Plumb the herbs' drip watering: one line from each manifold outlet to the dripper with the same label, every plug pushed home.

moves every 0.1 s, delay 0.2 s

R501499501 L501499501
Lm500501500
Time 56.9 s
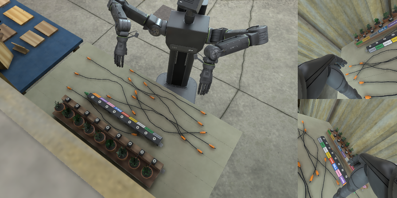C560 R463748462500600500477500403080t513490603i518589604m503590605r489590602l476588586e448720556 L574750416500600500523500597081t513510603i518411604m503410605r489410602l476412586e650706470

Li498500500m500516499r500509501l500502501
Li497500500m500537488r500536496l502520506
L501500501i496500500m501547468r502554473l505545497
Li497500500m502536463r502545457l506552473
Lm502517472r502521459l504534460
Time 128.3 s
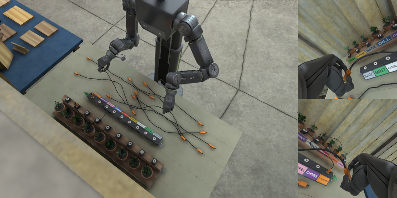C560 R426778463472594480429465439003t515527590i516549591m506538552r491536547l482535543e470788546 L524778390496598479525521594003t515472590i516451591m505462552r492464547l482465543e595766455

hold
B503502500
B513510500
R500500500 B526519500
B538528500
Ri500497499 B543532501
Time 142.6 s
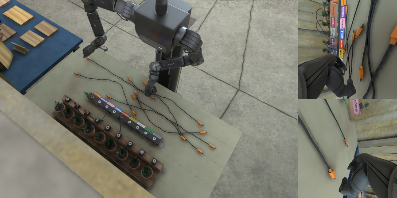C560 R381817533450578537439498421014t514521590i514558592m505537562r492534556l482533550e408717569 L508818440539577449580500561015t514480590i514441591m505464562r492466555l482467550e583780493

hold
hold
hold
hold
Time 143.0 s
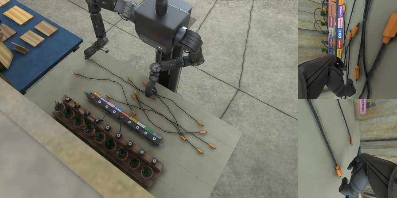C560 R381820533449577538440500420014t514521590i514558592m505537562r492534556l482533550e410720572 L508820440539577449580500561015t514480590i514441591m505464562r492466555l482467550e583780493

hold
hold
R501499498
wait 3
R500503500501499500500 L501504499500501499500
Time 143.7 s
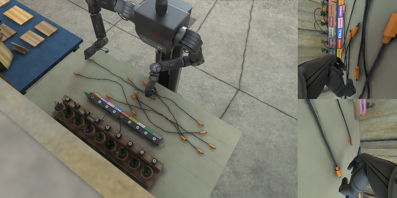C560 R381820533449577538440500420014t514521590i514558592m505537562r492534556l482533550e410720572 L508820440539577449580500561015t514480590i514441591m505464562r492466555l482467550e583780493

R498508500 L501509499500502499500
R498512500501498500500 L501514499500503499500
R498514500500498500500 L501516500
R500514500 L501515500501502500500
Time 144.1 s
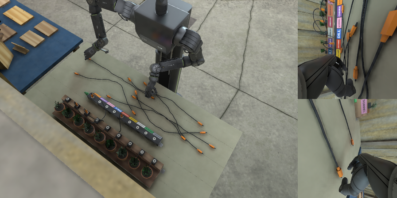C560 R380822533448577539441501419014t514521590i514558592m505537562r492534556l482533550e412723574 L508822440539576448581500559015t514480590i514441591m505464562r492466555l482467550e583780492

R500513500 L501514500
R501510499 L501511500
R501507499 L501508499
R501504499
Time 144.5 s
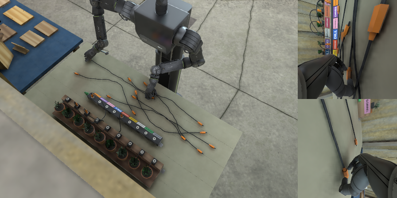C560 R380827533448577538442501419014t514521590i514558592m505537562r492534556l482533550e416730577 L508827440538576448582499558015t514480590i514441591m505464562r492466555l482467550e583780491

hold
Ri500501500 Li500500501
Rt501505500i501495500 Lt501495501i500504501
hold
